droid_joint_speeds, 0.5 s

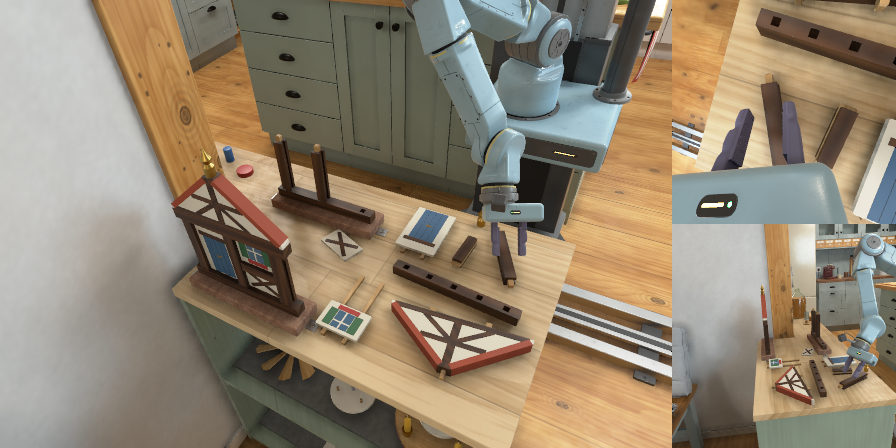R joints 26 56 40 130 22 -42 139, 555 95 54, 61 30 -73, 46 -89 2, 36. Torso joints 475. Base. Camera 1226 212 716, -60 -44 -67, -52 85 -9

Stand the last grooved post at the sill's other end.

[0.00, 0.02, 0.01, -0.01, 0.02, -0.03, 0.03, 0.50, 0.000, 0.000, 0.000, 0.000]
